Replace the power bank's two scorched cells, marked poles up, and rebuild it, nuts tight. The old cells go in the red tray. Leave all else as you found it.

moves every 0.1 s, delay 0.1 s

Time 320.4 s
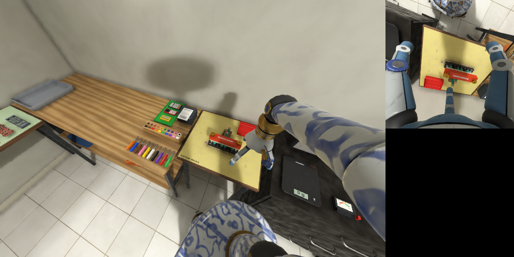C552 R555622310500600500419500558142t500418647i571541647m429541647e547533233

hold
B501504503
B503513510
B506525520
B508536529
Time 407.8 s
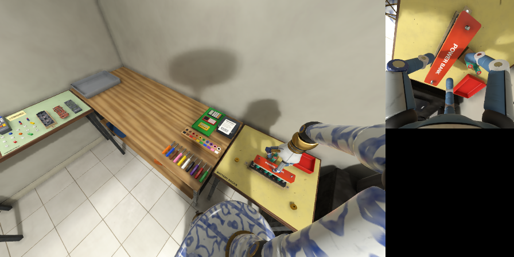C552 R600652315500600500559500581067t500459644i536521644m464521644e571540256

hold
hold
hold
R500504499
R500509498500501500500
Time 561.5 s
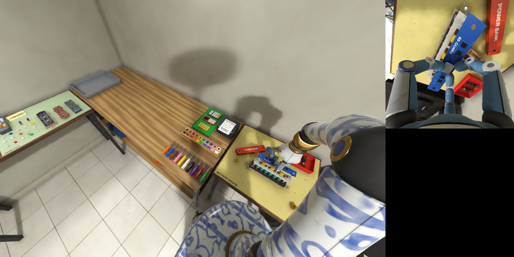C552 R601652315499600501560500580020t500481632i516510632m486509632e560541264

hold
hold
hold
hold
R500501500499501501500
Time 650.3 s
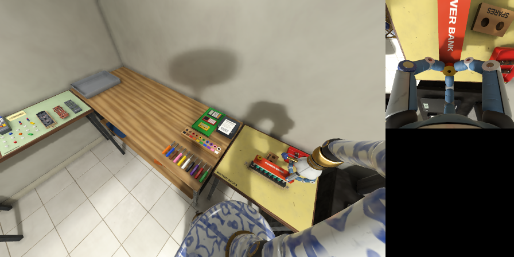C552 R615656301500600500593500536020t500481632i516509632m485509632e573541255

R499499500500558500500
R499499500500558500500
R499500500500557499500
R500500500500558499500
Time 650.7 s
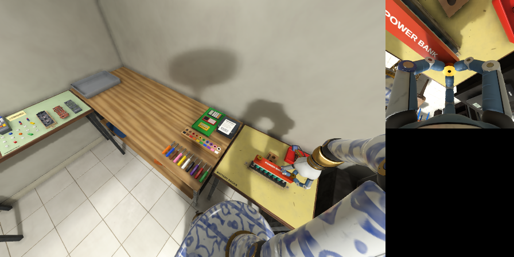C552 R615656301499600500593500464020t500481632i516509632m485509632e571541258

R500499500500558500500
R500499500500558500500
R500499500500558499500
R500499500500554499500
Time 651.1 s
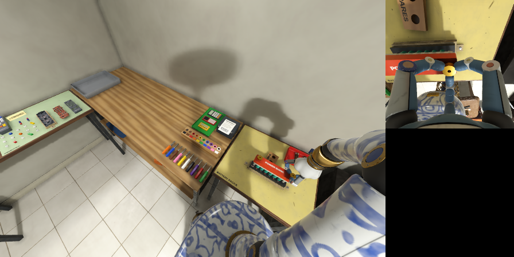C552 R615656301499600500526500403020t500481632i516509632m485509632e568541260

R500499500500534500500
R500499500500513500500m506493495
hold
hold
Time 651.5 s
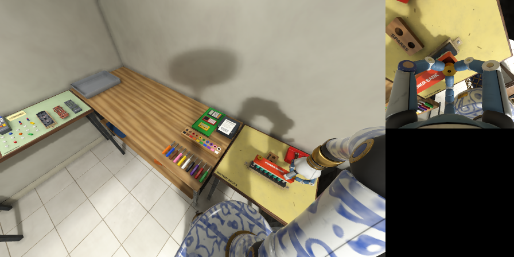C552 R615656301500600500475500403020t500481632i516509632m485508632e566541262

R500499500500501500500t500504497i494497496m505495496
Rt500502499i498499499m502499499
R500499500500494500500t500499500i501500500m500501500
R500499500500482500500t500499500i501501500m499501500
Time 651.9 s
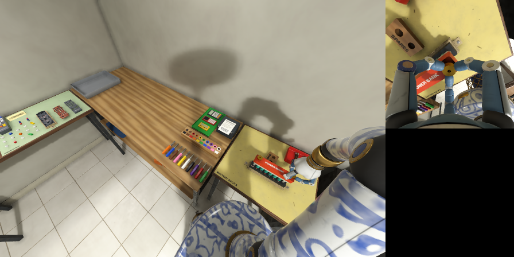C552 R615656301500600500474500403021t500480632i516509632m484508632e566541262

R500500499500465500500t500498500i501501500m498501500
R500500500500451500500t500498500i502501500
R500500500500444500500t500497500i503501500m498501500
R500499500500442500500t500499500
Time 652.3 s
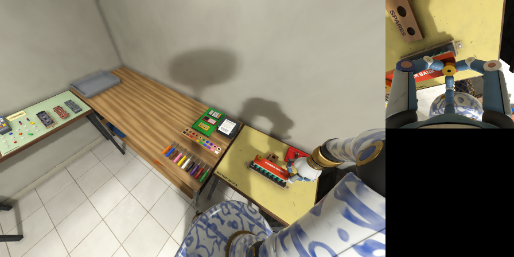C552 R615656301500600500519500402026t500478632i518510633m482510632e567541261

R500499500500442500500m498501500
R500500500499442500500
R500500500499442500500m499501500
R500500500500442500500
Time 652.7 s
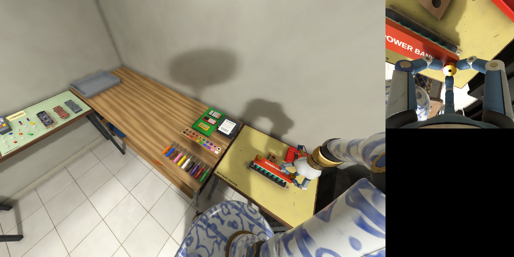C552 R615656301500600500586500448030t500477632i520511633m480511632e570541258

R500500499500443501500
R500500499499443500500e509500492
R500500500499442500500
R500500500500443500500
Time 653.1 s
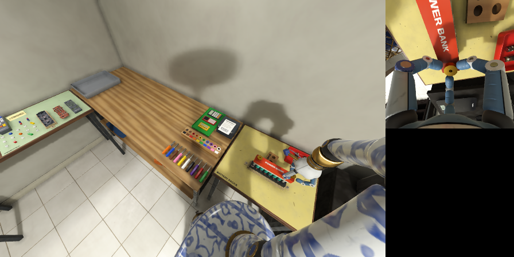C552 R615656301500600500598500519030t500477632i520511633m480511632e573541255

R500500500500443501500
R500500500500442500500
R500499500500442500500
R500499500499443500500
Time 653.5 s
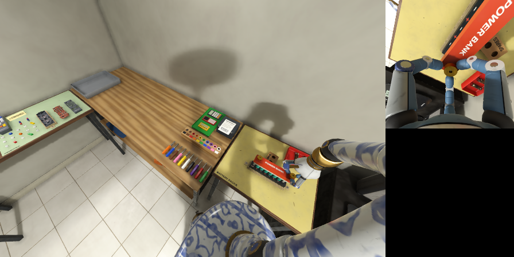C552 R615656301500600500552500586030t500477632i520511633m480511632e576541252

R500500500499443500500
R500500500500442500500
R500500500500442500500
R500500500500443500500
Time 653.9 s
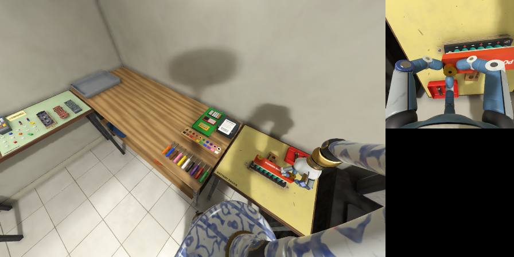C552 R615656301500600500461500592030t500477632i520511633m480511632e578541250

R500500500500443500500
R500500500500442500500
R500499500499442500500
R500499500499442500500
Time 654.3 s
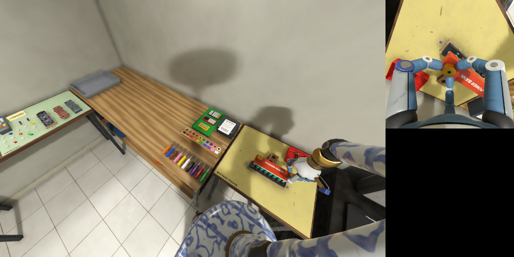C552 R615656301500600500406500533030t500477632i520511633m480511632e582542247

R499500500500443500500
R499500500500443500500e513505488
R500500500500442500500
R501500499500446500500
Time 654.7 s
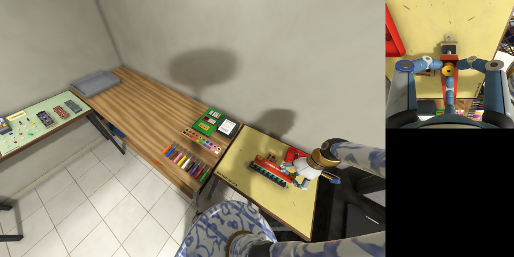C552 R614656301500600500412500452030t500477632i520511633m480511632e586543243

R500500500500466500500e511505490
R500500500500487500500
R500500500
hold
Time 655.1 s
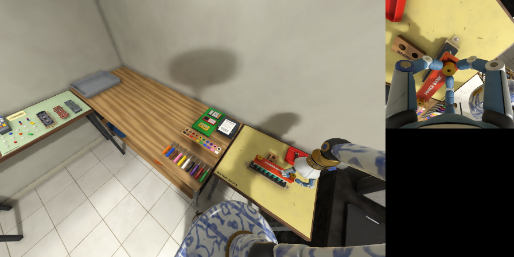C552 R615656301500600500448500415030t500477632i520511633m480511632e591545239

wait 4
R500500500
hold
hold
R500500500500502500500t500505500i495498500m504498500
R500500500500503500500
